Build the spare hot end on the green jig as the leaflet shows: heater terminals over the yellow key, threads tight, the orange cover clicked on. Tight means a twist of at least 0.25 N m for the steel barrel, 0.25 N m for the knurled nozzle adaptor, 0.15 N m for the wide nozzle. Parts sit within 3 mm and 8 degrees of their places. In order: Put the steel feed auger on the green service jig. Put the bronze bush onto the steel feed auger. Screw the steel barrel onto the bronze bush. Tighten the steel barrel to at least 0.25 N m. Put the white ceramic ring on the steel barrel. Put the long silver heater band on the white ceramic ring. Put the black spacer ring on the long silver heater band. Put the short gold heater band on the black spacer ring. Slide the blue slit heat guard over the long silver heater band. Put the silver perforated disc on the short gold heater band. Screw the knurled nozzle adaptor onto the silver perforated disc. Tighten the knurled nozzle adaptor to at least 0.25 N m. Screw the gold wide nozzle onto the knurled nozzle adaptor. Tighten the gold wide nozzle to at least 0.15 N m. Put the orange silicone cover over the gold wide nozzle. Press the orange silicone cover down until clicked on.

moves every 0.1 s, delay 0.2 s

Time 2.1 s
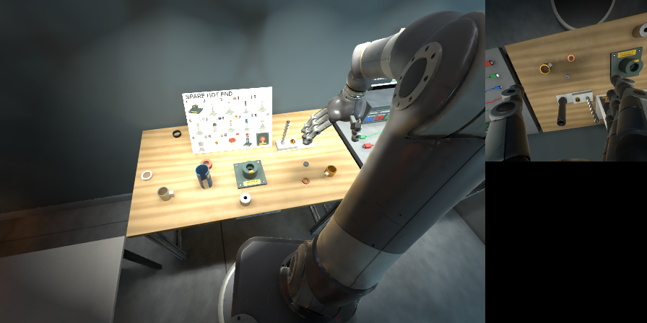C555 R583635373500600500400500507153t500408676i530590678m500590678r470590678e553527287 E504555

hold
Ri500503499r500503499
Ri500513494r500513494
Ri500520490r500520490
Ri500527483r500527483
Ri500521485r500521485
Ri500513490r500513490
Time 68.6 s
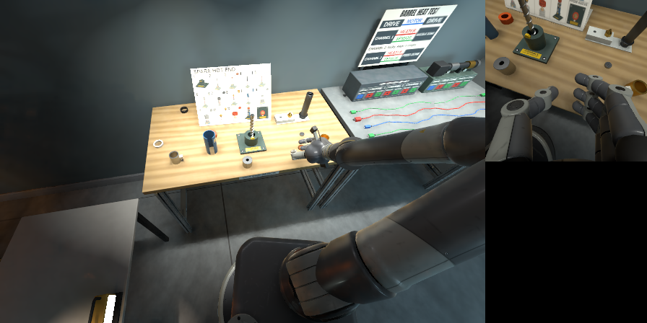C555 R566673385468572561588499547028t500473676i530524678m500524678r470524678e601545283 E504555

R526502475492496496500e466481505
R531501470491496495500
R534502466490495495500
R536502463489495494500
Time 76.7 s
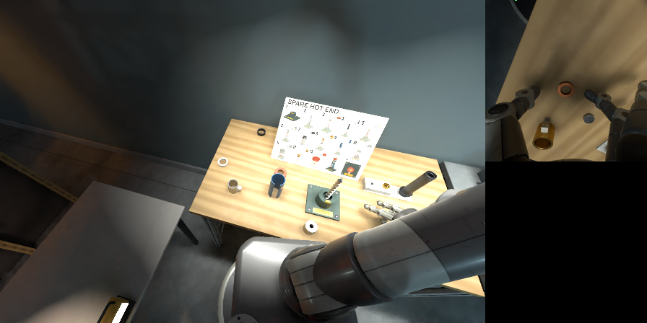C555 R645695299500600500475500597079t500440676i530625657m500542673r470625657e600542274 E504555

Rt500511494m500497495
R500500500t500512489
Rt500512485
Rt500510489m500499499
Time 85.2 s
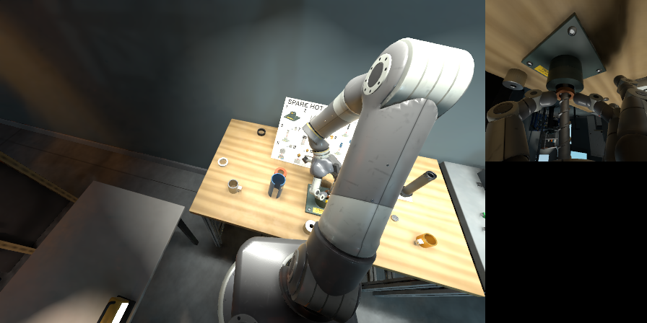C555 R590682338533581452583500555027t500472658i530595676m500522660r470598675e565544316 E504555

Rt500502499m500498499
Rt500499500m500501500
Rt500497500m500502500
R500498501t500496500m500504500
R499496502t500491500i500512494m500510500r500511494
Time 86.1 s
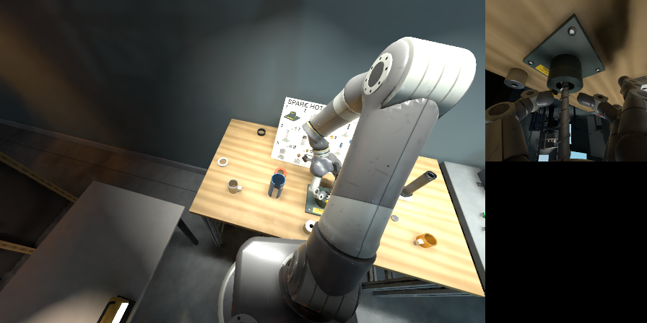C555 R589680338532581452583500556042t500466658i530605671m500531660r470607670e564543315 E504555

R498493504i500508493
Rr500504496
Rr500502498
Rr500503497
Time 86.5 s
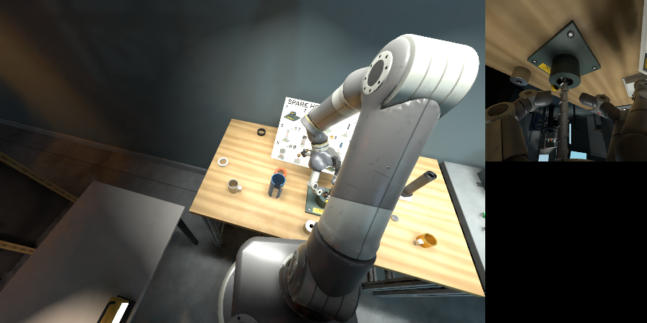C555 R587676341533581452583499556045t500464658i530621660m500533660r470622660e562542313 E504555

Ri500501499r500505496
Rt500496505m500505505
Rt500483515m500521515r500503497
Rt500462519m500541518r500501499
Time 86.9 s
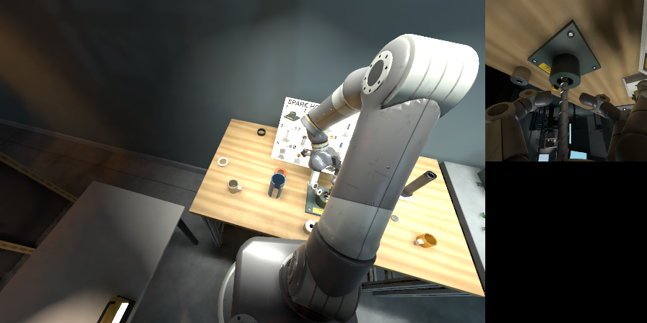C555 R587676341532581452583500556046t500464658i530624657m500533660r470623659e562542314 E504555

Rt500455514m500543512
Rt500461503m500533502r500499500
Rt500477498m500517499r500499501
hold
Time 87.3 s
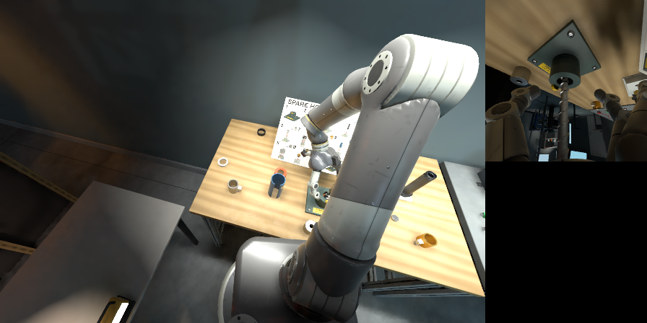C555 R587676341532581452583500556120t500430678i530625657m500573679r470625656e562542314 E504555

hold
R497491504t500502500m500498500
R497480508500498500500t500511500m500489500
R506469503504492503500m500489500
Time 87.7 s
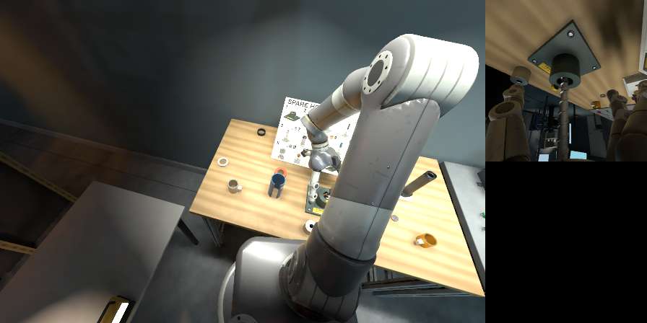C555 R587676341532581452583500556153t500408676i530625657m500590678r470625657e562542314 E504555

R517463496509485507500t500510499m500490499
R528464488511481510500t500508499m500490499
R535470485511479512500t500507499m500489499
R538477486510479513500t500506500m500488500
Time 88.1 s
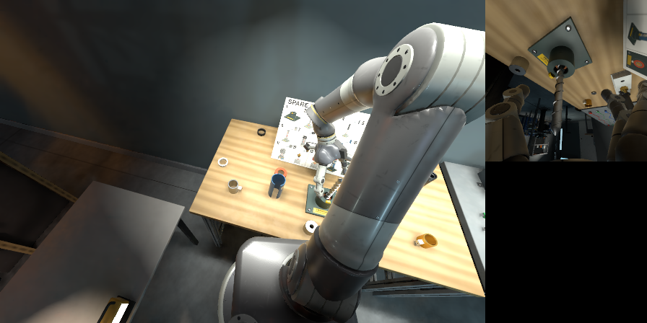C555 R590664342534586462575500566136t500419677i530625657m500578678r470625657e559533300 E504555

R537482488508482512500t500507500m500487500
R535485490506483511500t500507500m500487501
R535488492505483511500t500508499m500488500
R536489492505484511500t500508500m500488500
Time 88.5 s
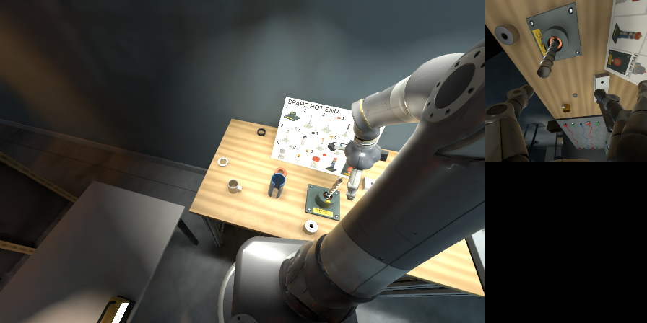C555 R606653337524596485551500586113t500427676i530625657m500563678r470625657e556525278 E504555

R536490493505484511500t500509500m500488500
R542491495503485511500t500510500m500488500
R549491497502487510500t500510500m500488500
R554492500501492506500t500510500m500495500e538512508
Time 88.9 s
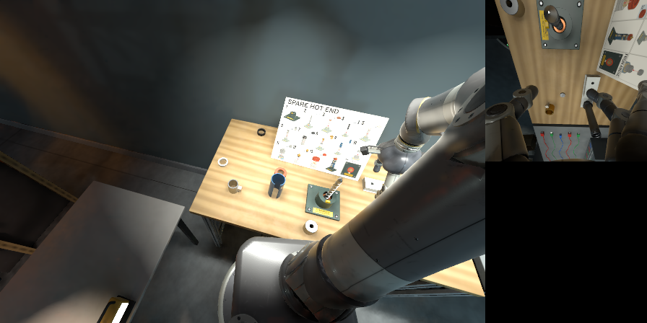C555 R622648334510599497527500596089t500436676i530625657m500548678r470625657e560525274 E504555

R554493502501497502500t500510500m500495500
R553495505t500511500m500496500
R552498510t500511500m500496500
R551501514t500512500
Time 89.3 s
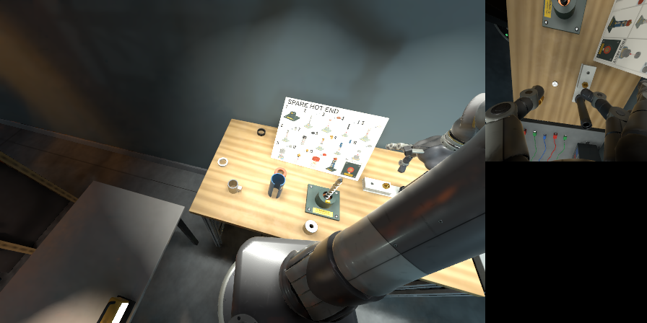C555 R644644334500600500514500599068t500447676i530625657m500538678r470625657e576530278 E504555

R551503516t500501499m500497499
R547507518t500503499i500496503m500492498r500497502
R543512521t500505500i500500501m500500501r500500499
R531516518t500504500m500498500r500500499
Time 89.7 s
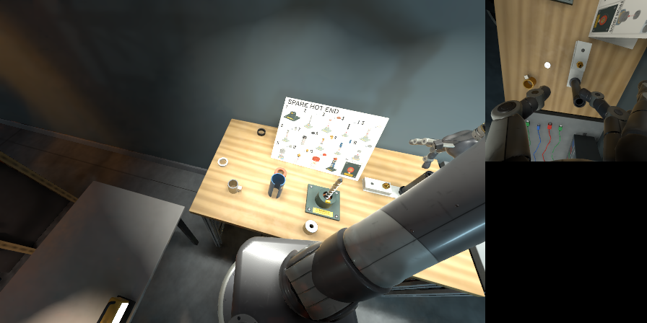C555 R668644339499600500514500599052t500459676i530625657m500534678r470625657e593540285 E504555

R516517511t500501500i500502499m500504501r500502498
R506511505t500502500r500501500
hold
hold
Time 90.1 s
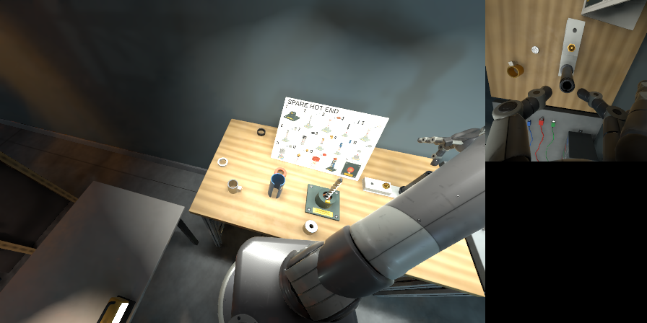C555 R681650346499600500514501599047t500461676i530625657m500531678r470624657e604553292 E504555

hold
Rt500501500
hold
Rr500500499
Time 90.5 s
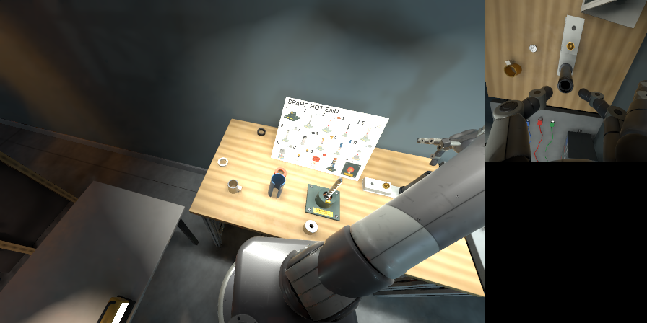C555 R682651347500600500514500599048t500463676i530625657m500534678r470624657e605553293 E504555

hold
Rr500501499
R500505500
R500512500
R500519499
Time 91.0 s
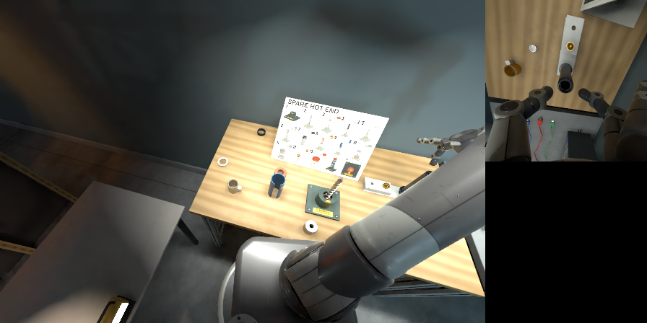C555 R682651347500600500514500599048t500463676i530625657m500534678r470624657e605553293 E504555

R500522499
R500519499
R499514499
R499507500
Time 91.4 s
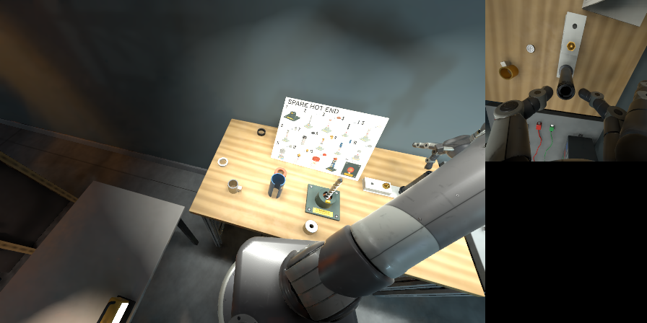C555 R682659347500600500514500599048t500463676i530625657m500534678r470625657e606555294 E504555

R500502500
hold
hold
R500500500t500501500m500498500
Rt500505500m500495500
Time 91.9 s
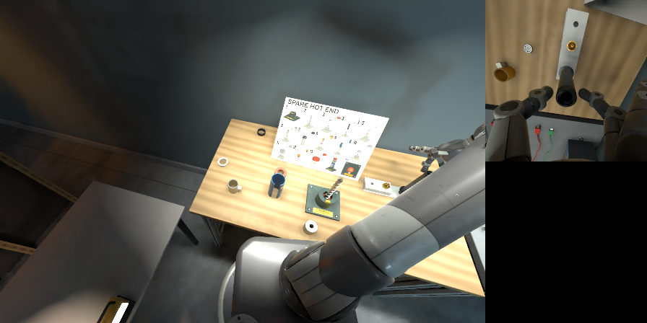C555 R682663347500600500514500599048t500463676i530625657m500534678r470625657e607556294 E504555

R500501500m500495500
R500502500t500505500m500495500
Rt500505500m500495500
R499501500t500505500m500495500
R499501500t500505500m500499500
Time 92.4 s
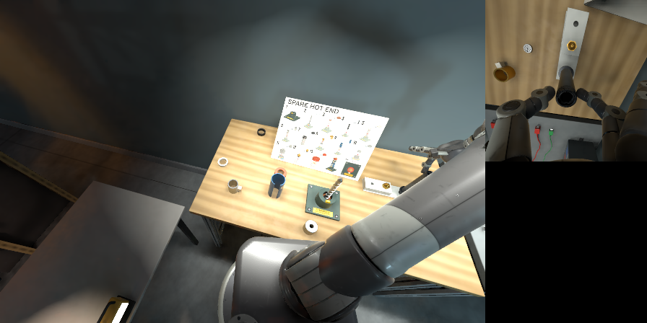C555 R682663347500600500514500599038t500468676i530625657m500529678r470625657e607556294 E504555

R500501500t500499500m500499499
R500501500t500507498i500498502m500486496r500497503
R500502500t500516495i500495505m500473490r500493506
Rt500523492i500491507m500465485r500493506
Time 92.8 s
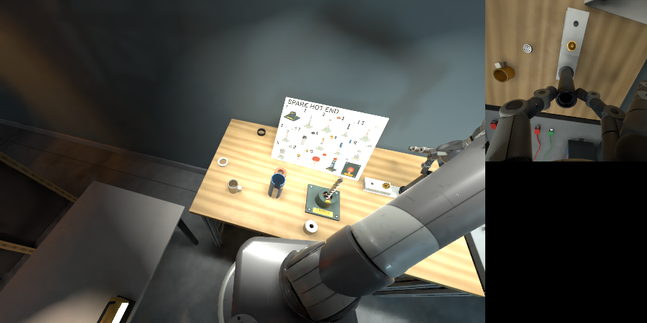C555 R682664347500600500514500599033t500471676i530625657m500527678r470625657e608556294 E504555

Ri500492507r500492506
Rt500522491i500492506m500466485r500492506
R500501500500501500500i500492506r500492506
Ri500492505r500492505
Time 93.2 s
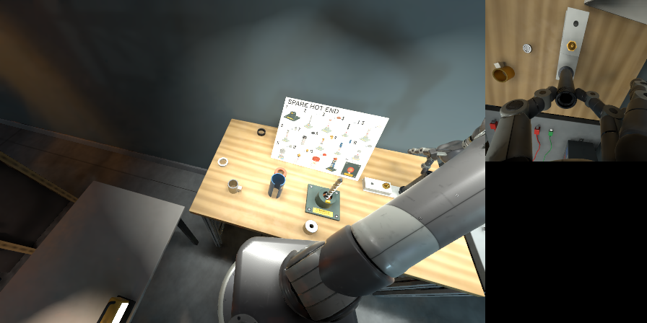C555 R682664347500600500514500599029t500473675i530616664m500525678r470616664e608556294 E504555

Ri500492505r500492505
R500499500i500494504r500492505
R500493500i500493504r500492505
R500485500i500496502
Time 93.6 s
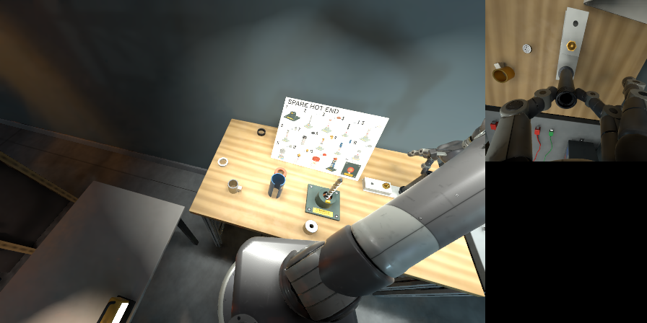C555 R682664347500600500515500599029t500473675i530606671m500525678r470606671e608556294 E504555

R500477500
R499473500i500498501
R498470500499497500500
R495470500499492500500i500497501
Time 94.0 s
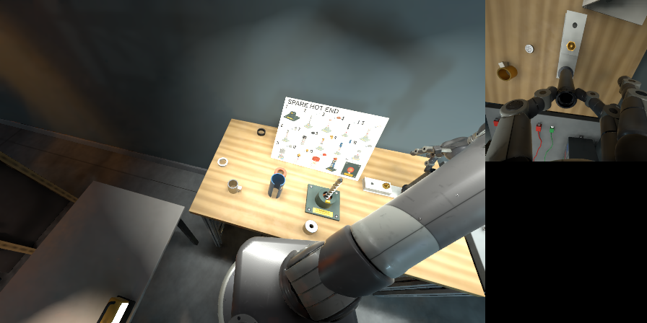C555 R682660347500600500515500599029t500473675i530601674m500525678r470600675e606555293 E504555

R485466499500484500500
R474463497500477500500
R465463495500472500500i500497501
R459465496500471501500
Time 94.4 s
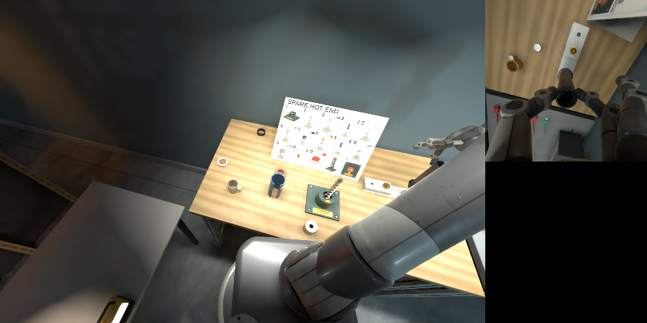C555 R677645346500600500496500600029t500473675i530598675m500525678r470599675e601549291 E504555

R457468496499471501500
R456470495499470501500
R455471495499470501500
R455472495500471501500
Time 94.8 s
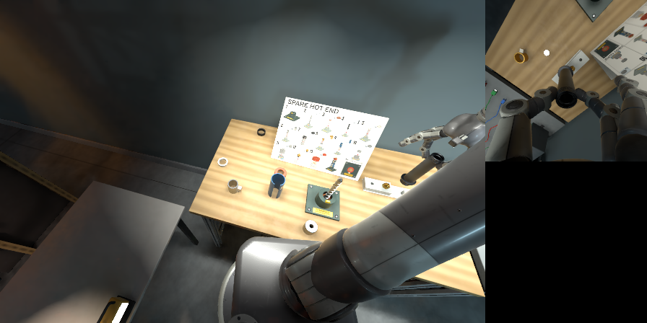C555 R662633345500600500458500591029t500473675i530595676m500525678r470599675e589537283 E504555

R454474495500471501500
R453475495499471501500
R452476496499470501500
R452478496500470501500
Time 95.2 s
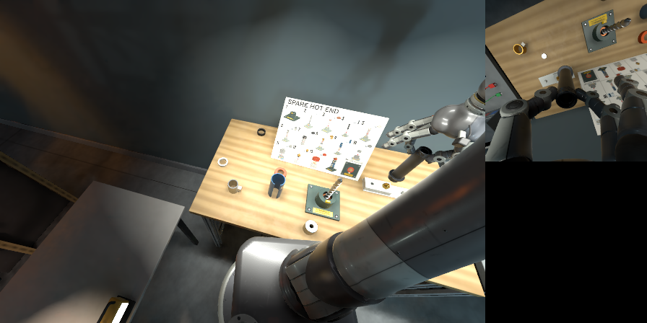C555 R639620342500600500418500557029t500473675i530595676m500525678r470599675e573528275 E504555

R452479495500471501500
R451480495499471501500
R450482495499470501500
R453485495499472501500
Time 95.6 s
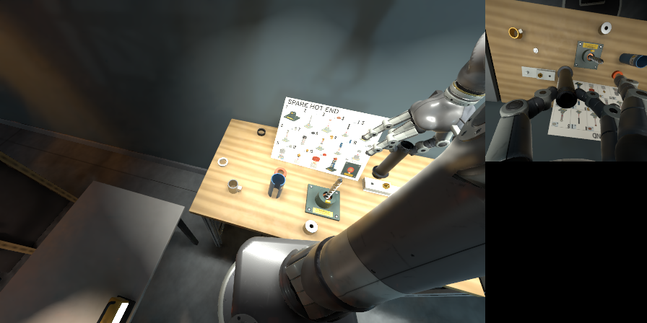C555 R618612340500600500401500515029t500473675i530595676m500525678r470599675e556523268 E504555

R467490496500481501500
R484496498500491501500
R493498500499495501500
R493498500500496501500
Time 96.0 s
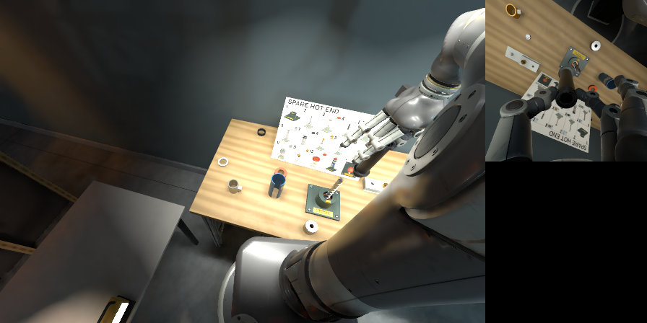C555 R601607338500600500402501480029t500473675i530595676m500525678r470599675e541522262 E504555

R491497499500496500500
R491497498500495500500
R492497499500495500500
R493497499500496500500
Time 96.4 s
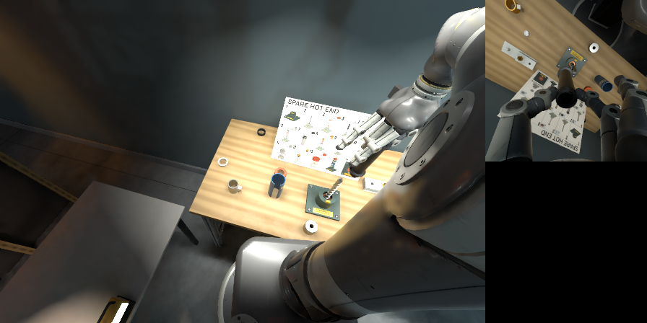C555 R597607338500600500404500473029t500473675i530595676m500525678r470599675e539522260 E504555

R491497499500496500500
R491497499500495501500e501500493
R492498499500495501500e506499491
R494500499500495500500e507499491
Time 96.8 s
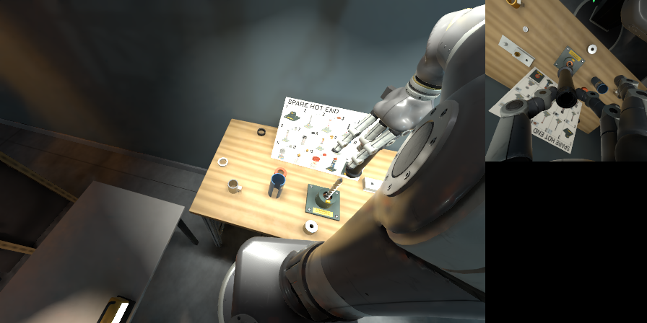C555 R594607337500600500406500466029t500473675i530595676m500525678r470599675e537522259 E504555

R495501499500495500500e507500492
R494502499500495500500e507500492
R495502499500495500500e508500492
R496502499500495500500e507500494
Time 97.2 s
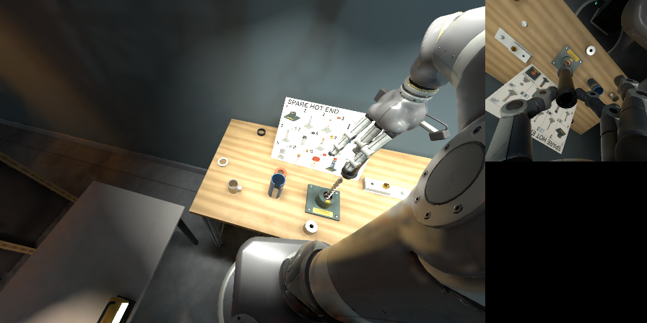C555 R591609337500600500409499458029t500473675i530595676m500525678r470599675e539522255 E504555

R498502499e504500497
R499500500e502500498
R500498500
hold
